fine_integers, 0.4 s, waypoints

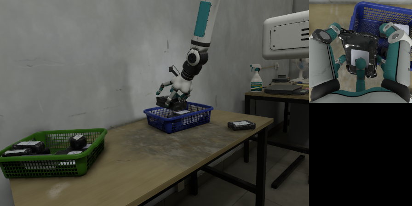R 676 -37 168, 62 0 -78, -63 -59 -50, 84, tips 0 -81 146, 76 -25 146, 29 38 148, 13 -17 93, -46 -17 148. Camera -12 642 356, 76 -62 -20, -64 -76 -7
67614,-3692,16846,-24219,12220,-8455,8439,0,-8120,14632,7560,-2467,14649,2937,3820,14784,1276,-1692,9263,-4590,-1674,14813

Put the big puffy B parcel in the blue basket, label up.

74945,-6854,12462,-24019,11742,-8753,6950,0,-8055,14657,7614,-2504,14643,2343,3241,14635,1271,-1682,9352,-3710,-1217,14647
